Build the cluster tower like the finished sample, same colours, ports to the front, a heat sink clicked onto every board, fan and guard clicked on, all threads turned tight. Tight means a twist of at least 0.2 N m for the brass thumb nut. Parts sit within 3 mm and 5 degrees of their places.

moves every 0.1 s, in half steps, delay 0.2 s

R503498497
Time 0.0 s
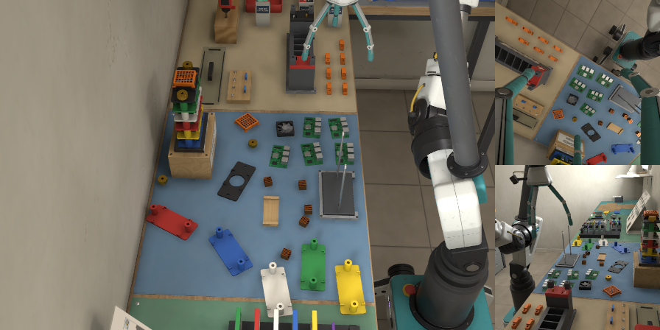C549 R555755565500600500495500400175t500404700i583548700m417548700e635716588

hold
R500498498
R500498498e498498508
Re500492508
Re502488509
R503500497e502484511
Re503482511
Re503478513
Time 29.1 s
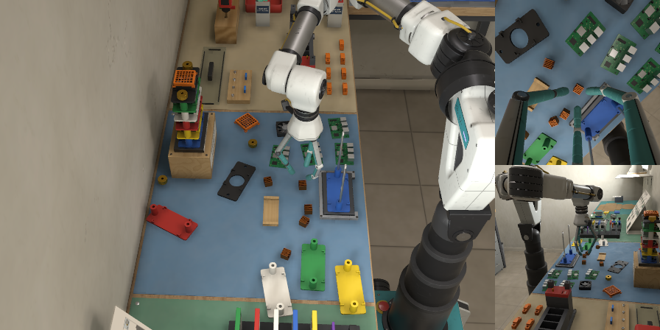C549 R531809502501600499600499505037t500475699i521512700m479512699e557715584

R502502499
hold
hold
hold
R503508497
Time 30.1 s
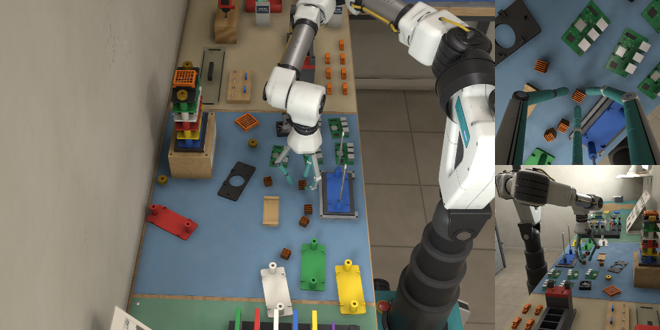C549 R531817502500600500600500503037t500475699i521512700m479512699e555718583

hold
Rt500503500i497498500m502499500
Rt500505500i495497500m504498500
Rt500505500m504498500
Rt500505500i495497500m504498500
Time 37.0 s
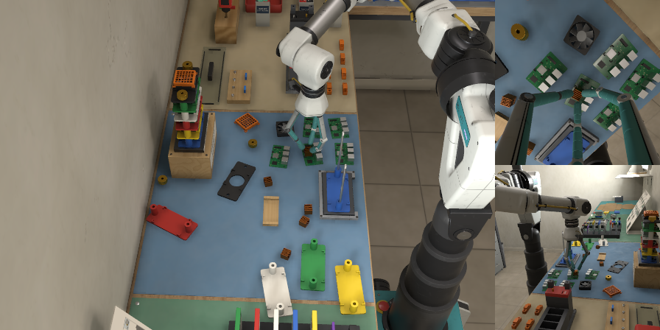C549 R538815531500600500600500509017t500485699i513508699m487508700e588719600

Rt500505500i496498500m505498500
Rt500505500i496498500m505498500
Rt500505500i496498500m505498500
Rt500504500i496498500m504497500
R502502499i496497500
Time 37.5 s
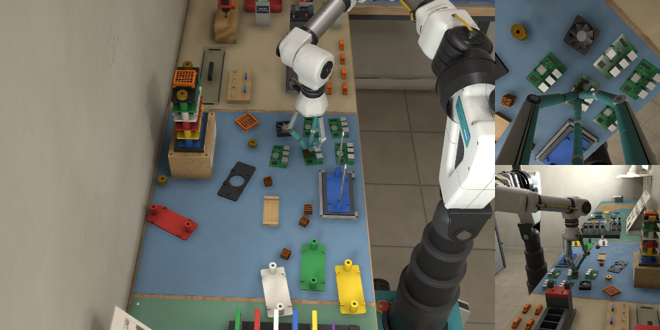C549 R538815531500600500600500510001t500494700i507504699m494504700e588719600

R502508499t500504499i496497499m505497498
R502516499t500506498i494496497m508495497
R501520496t500507498i494496497
R500528498t500509497i491495496m510493496
R500534500t500514494i483490492m517489492
R502536500t500518492i478487489m522486489
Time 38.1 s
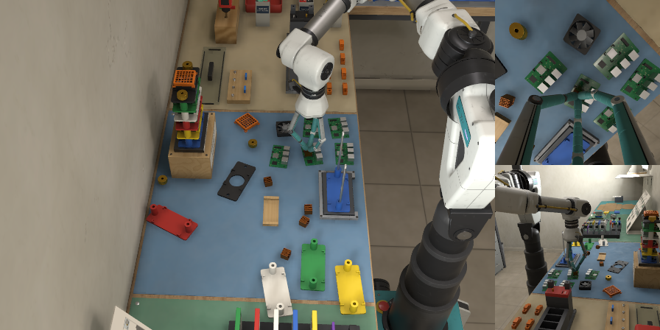C549 R538816531500600500600500510000t500495700i506503700m496504700e588719600

R504536501t500517493i479487490
hold
hold
R512520503499498498500
R517506504
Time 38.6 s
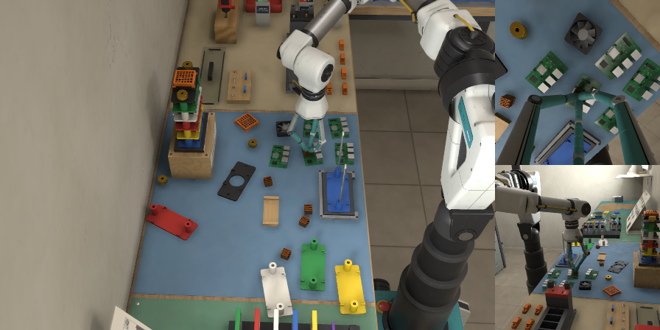C549 R537816531499600500600501510000t500498698i505503698m497505698e587720600

R524494504500496498500
R528484503
R523482499
Rt500516494i480489491m520486490
Rt500503497i492496495m507493495
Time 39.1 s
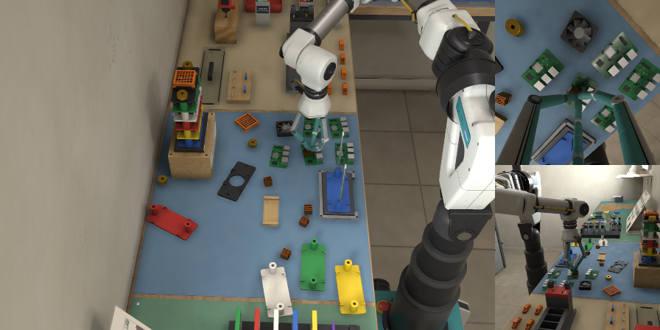C549 R540816532500600500599500512000t500497699i505503699m497504699e590720601

Rt500478501i515509500m483507500
Rt500467501i531519501m467517501
Rt500465501i531519502m468519502
Rm481511500
hold
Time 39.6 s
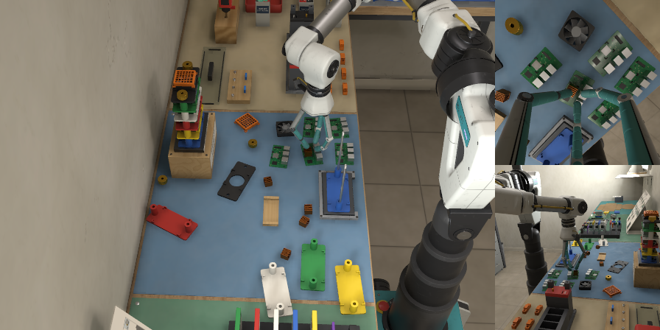C549 R541814532500600500599500512034t500475700i520512699m480511699e591720601

Ri502501500
hold
hold
R500508498
R500518498
R502526499
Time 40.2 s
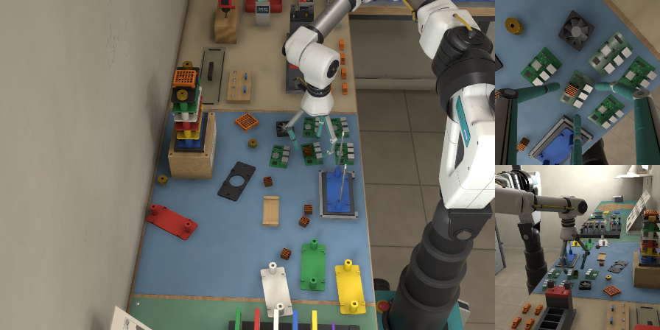C549 R541814532500600500599500512076t500456699i538522699m461522699e591720601

R502526499t500503500i498498500m503499500
R502520499t500508500i493496500m507496500
Rt500512500i490494500m510494500
R500504498t500503500i496498500m504498500
R500500498t500503499i493496498m508496498
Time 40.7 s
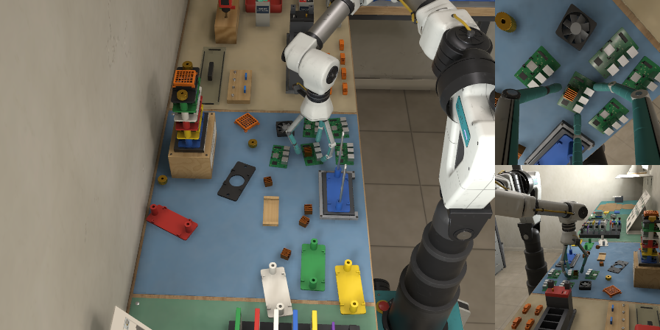C549 R541819532500600500599500512065t500462699i534519699m466520699e590721601

Rt500504498i489494497m512494497
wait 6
Rt500502500
hold
Ri489497498
hold
hold
R502484499
R503464497
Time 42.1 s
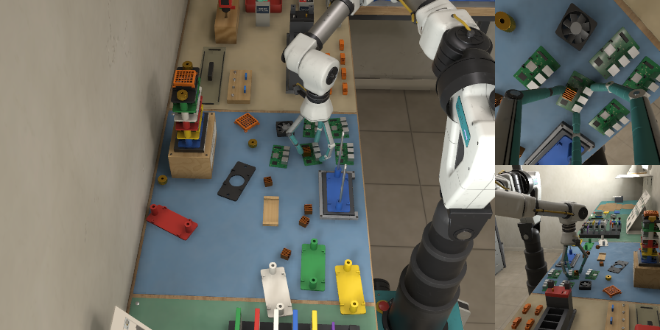C549 R541820532500600500599500512057t500467698i532516699m467517699e590721601

R503432497
R504400493500502500500m511497498e525478508
R505378489500506500500e525474508
R506366485500508500500e520468503
R510364478500508500500
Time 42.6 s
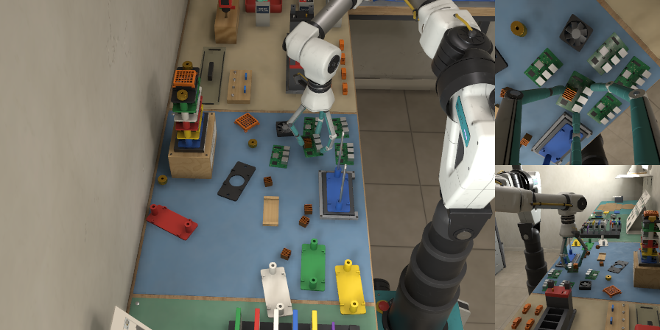C549 R541808532500600500599500511057t500467698i532516699m467516699e592719601

R511364472500510500500
R518366461500510498500
R520370451500510498500
R525378438500510498500e459446482
R530388425500510500500i489498498
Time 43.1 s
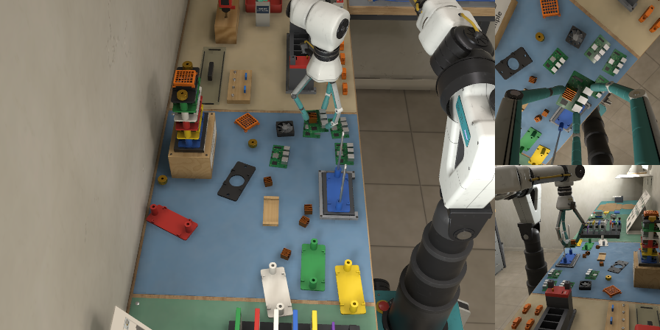C549 R543779526499600500600501504057t500467698i532516699m467516699e592712601

R538406410500510500500
R544428395498510500500m512497498
R547462390499508498500
R544496395499508498500
R537532414i489497498e436470452
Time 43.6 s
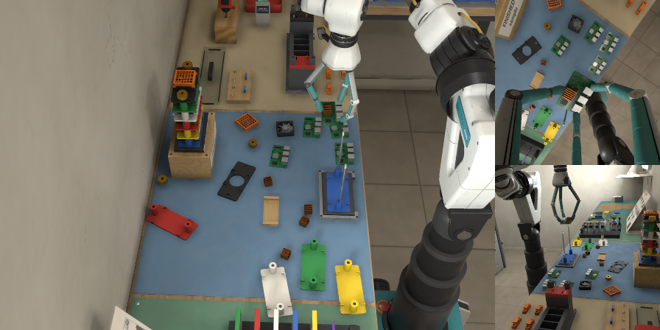C549 R550759509499600500600501496057t500467698i532516699m467517699e578698594

R527560439498504500500
R517580465
R510590484498502500500
R503594495
R503594497
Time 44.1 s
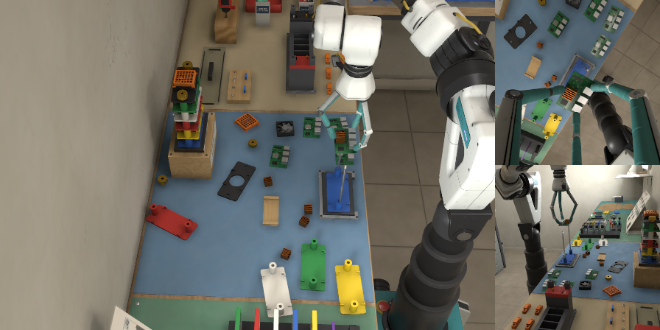C549 R556769494500600499600500493057t500467698i532516699m467517699e562691583

R502594499m512498498e487546503
R503594497e485544501
R502594499m512497498e486544497
R503594497
R502586499
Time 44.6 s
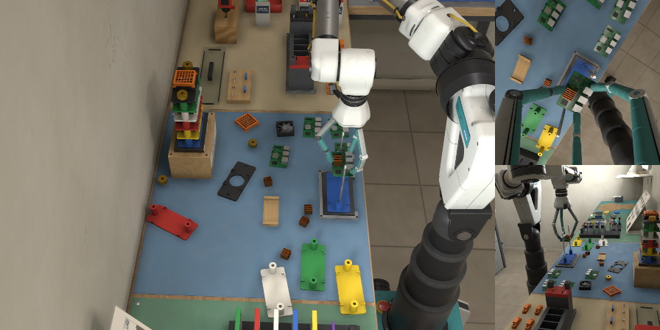C549 R556787494501600499600499493057t500467698i532516699m467517699e557701582

R503572497
R502550499
hold
hold
hold
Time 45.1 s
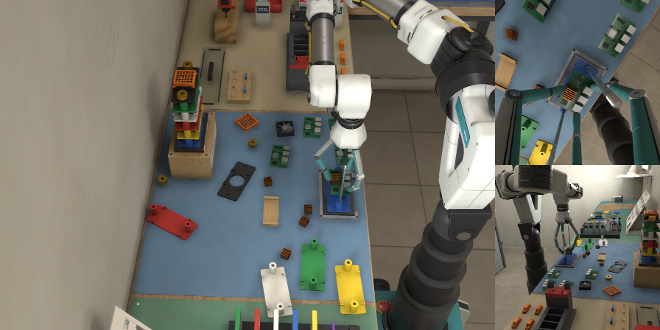C549 R556806494500600499600500493057t500467698i532516699m467517699e552710580

Ri489498498
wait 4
R501514496502502500500
R501528496503502503500
R501538496
R502538499
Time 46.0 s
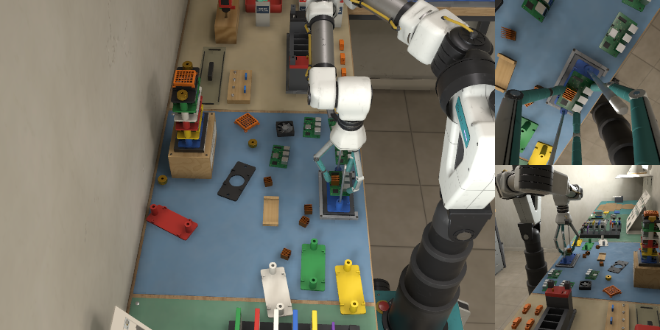C549 R556807494500600499600500492057t500467698i532516699m467517699e552711580

R502532499e500514500
R502524499
hold
R501504496
hold
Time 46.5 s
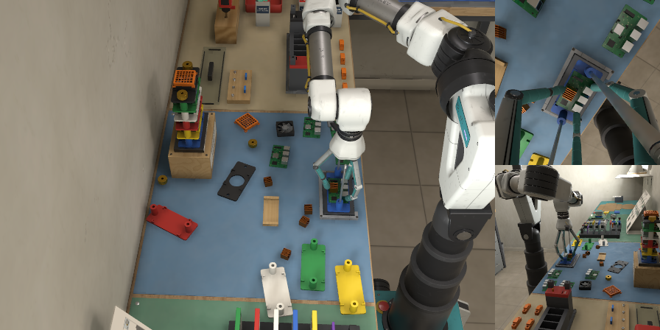C549 R556815494499600500600501492057t500467698i532516699m467517699e549715577

hold
R502498499
hold
Ri492499499m508498499
Rt500501500i498500500m502499500
Rt500499500i501500500m499500500
Rt500498500i501501500m499501500
Rt500498500i501501500m499501500
Rt500497500i502502500m498502500
Rt500494500i504503500m496503500
Rt500494501i503503500m497503500
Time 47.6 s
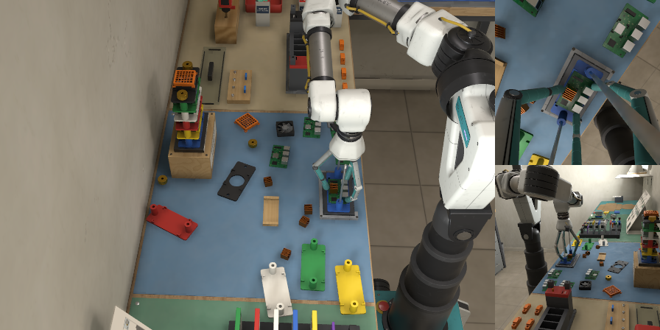C549 R556815494499600500600501492062t500465698i534517699m465518699e549715577

Rt500495501m499502500
Ri500502501
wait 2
R503478497
R503454497
R501418496
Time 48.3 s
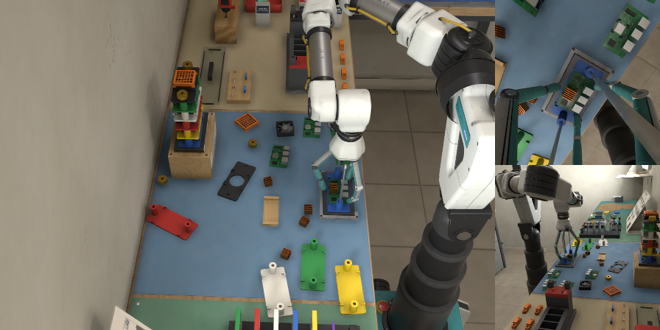C549 R556815494499600500600501492073t500458699i537521700m462521699e549715577

R500392498
R500372498e539432524
R502364499e543426519
R503362497
R504366493500500498500t500502501i497499500m502499501
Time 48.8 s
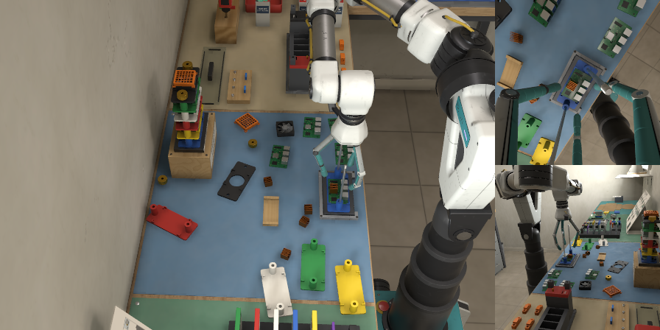C549 R556798494499600500600501492073t500458699i537521700m462521699e553706580

R501380469499498498500t500508501i493496500m507497501
R502402441499494498500t500512500i489494500m510495500
R500436405496488499500t500513500i489494500m511494500e444446425
R500468381494484501500t500512500i489494500m511494500e427454402
R499498366492480500500t500506500i495497500m504497500e419470392
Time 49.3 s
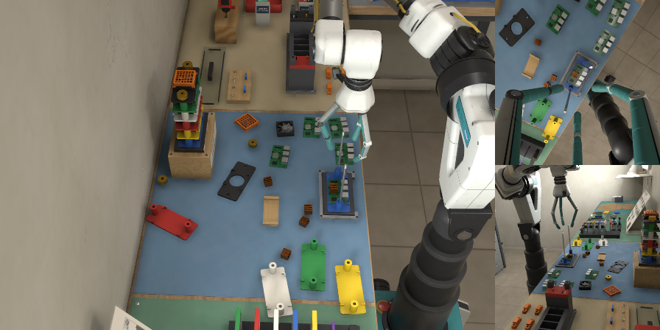C549 R556772491499600499600501493057t500466700i530518700m469518700e556692578

R499518366490478500500t500503500i496497500m505497500
R500538370488476499500t500504499i495497499m505497499
R501554379487474501500t500509498i490494497m511494497
R502572389487472503500t500499500i501500500m501500500
R502586400487474503500t500496501i504502501m497502501
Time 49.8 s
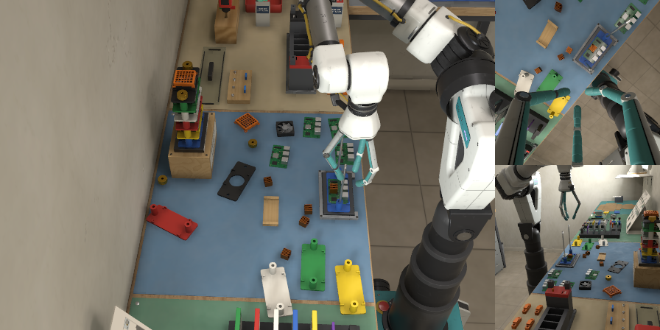C549 R555771464500600495600500507031t500478700i519511700m481511699e538685553

R502602416487474503500
R500612432487476503500e464570446
R502620451489480503500
R502618466491482504500
R503598480493488502500
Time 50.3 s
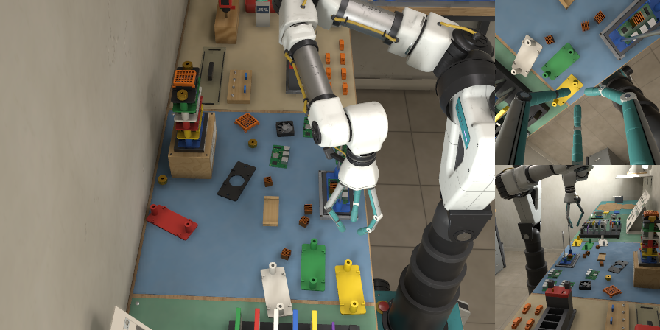C549 R554787444501599487597503525031t500478700i519511699m481511699e526697534

R502574490495492503500
R503542497
hold
R502504499
hold
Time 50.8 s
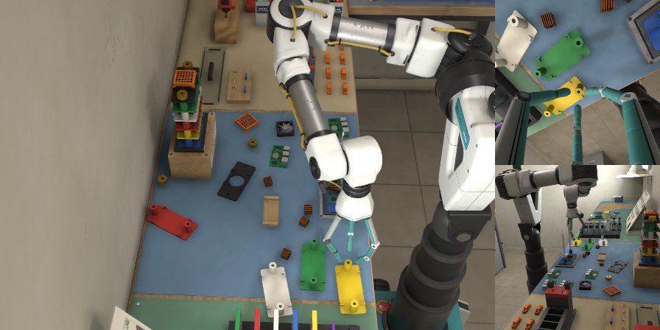C549 R554809438501598481594506535031t500478700i519511699m481511699e522710529

hold
R500512498
R501524496
R503534497
R503532497
R502522499
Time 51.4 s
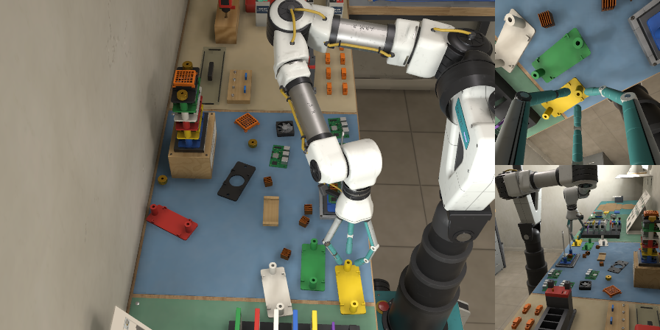C549 R554812438500598481594506535031t500478700i519511699m481511699e522711529

R502510499
hold
hold
Rt500505500i496498500m504498500
hold
Rt500506500i496498500m504498500
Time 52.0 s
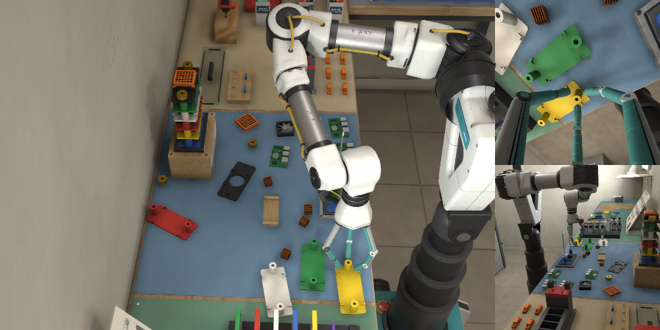C549 R554816438500598481594506535031t500478700i519511699m481511699e521715528

Rt500505500i496498500m504498500
Ri496498500m504498500
Rt500504499i496498499m504498499
Rt500508497i492495497m508495497
Rt500505498i495497498m505496498
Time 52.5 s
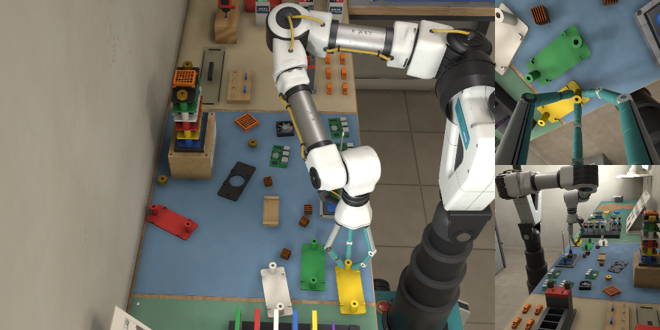C549 R554816438500598481594506535016t500486700i513507699m487508699e521715528

Rt500505499i494496498m506495498
Rt500505498m507495497
hold
Rt500506498
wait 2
R502478499
R502456500e506468516
R502422511
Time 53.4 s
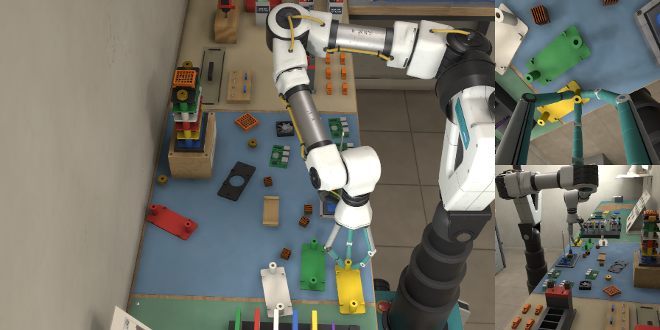C549 R554816438500598481594506535013t500488699i511507699m489507699e521715528

R503400521
R503388538
R502384552500502500500e540430590
R501386564i494495497m507495497e551436603
R503390573500502500500t500507498i492495497m508494497e562446610
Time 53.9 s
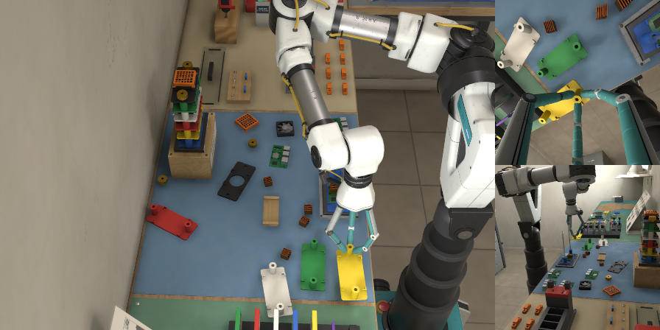C549 R554801442500598481594507535013t500488699i511507699m489507699e524704534

R504394579500502500500t500508497i491494496m509493496e570458618
R504400585t500509497m510493496e580470622
R503406589500502498500e590480623
R502410593500504498500i492494497e598490622
R503416597e607502620
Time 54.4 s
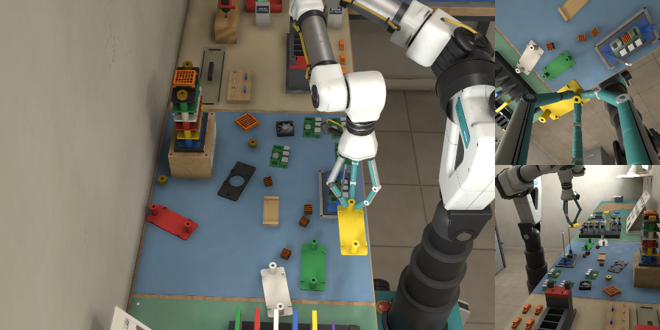C549 R554778458499598481594507533012t500488699i510506698m489507699e537693557

R502422601e614512616
R503428608502502500500
R502436612502502500500
R503448616
R502466618502502500500
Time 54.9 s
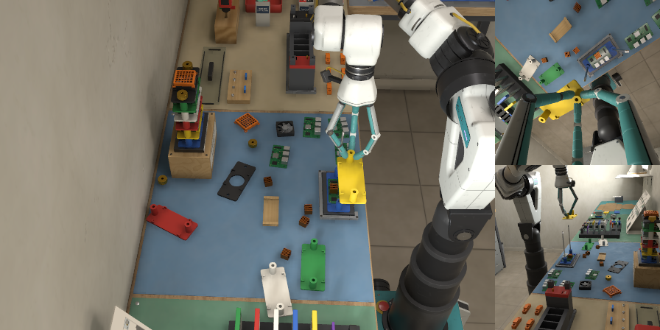C549 R555760479499598480595507531012t500488699i510506698m489507699e560692581

R502500610
R502534593502502500500
R502554560t500507498i494495498m508494497
R503554532t500506499i496496499m506495498
R502536509t500506498
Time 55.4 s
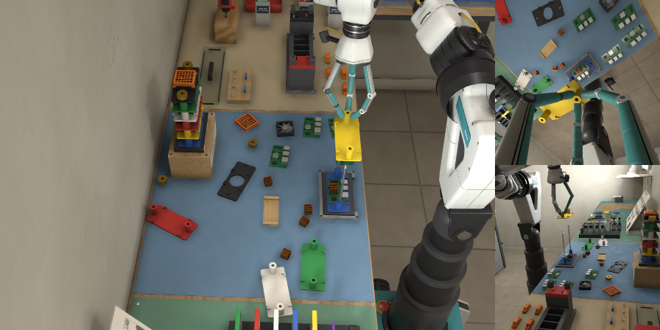C549 R555756504498598480595507530012t500488699i510506698m489507699e586704598

hold
hold
hold
R502508492
R502518490
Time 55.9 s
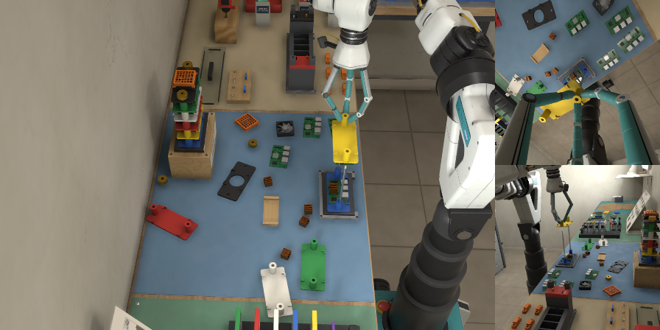C549 R555764508499598481595507530013t500487699i511506699m488507699e592709600

R504524491
R503522495
R503518497
R503516497
R503516497
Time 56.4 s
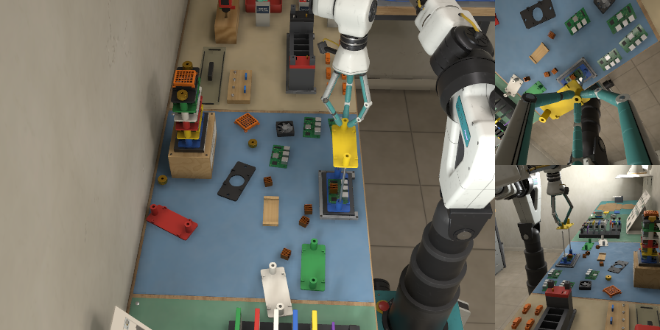C549 R555767507499598481595507530013t500487699i511506699m488507699e591710600

R501518496
R500518498
R501518496
R503518497i493495498m507494497
R503516497i493495497m508494496
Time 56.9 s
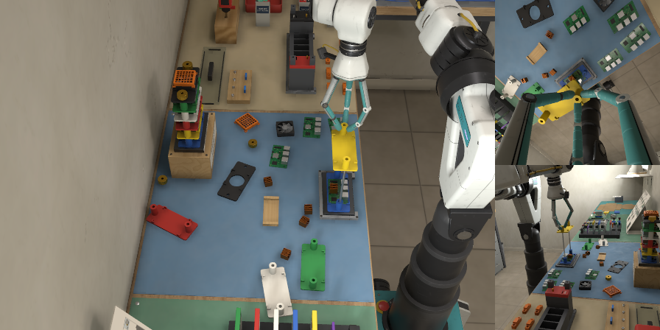C549 R555771508499598481595507529013t500488699i511507699m489507699e591711601

R503510497t500505499i494495498m506495497
hold
hold
Rt500507498i493495497m507495497
Rt500508497i491494496m508494496
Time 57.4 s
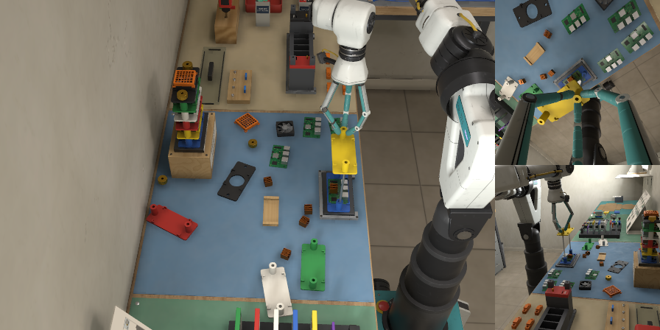C549 R555775508499598481595507529013t500487699i511506699m489507699e592713601

R501502496t500509497i490493496m509493496
R503514497e519502505
R503530497
R503544497
R503556497t500505498i495496498m505495498
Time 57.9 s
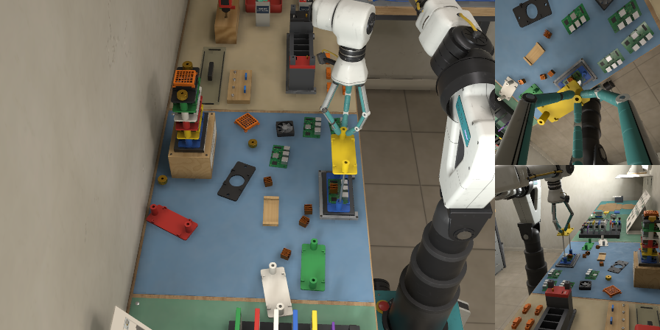C549 R555775508499598481595507529012t500488699i511506699m489507698e592712601

R502568499t500506498i494495498
R503576497t500506498
R503580497
R503580497m506495497
R503572497t500507498i493494497m507494497
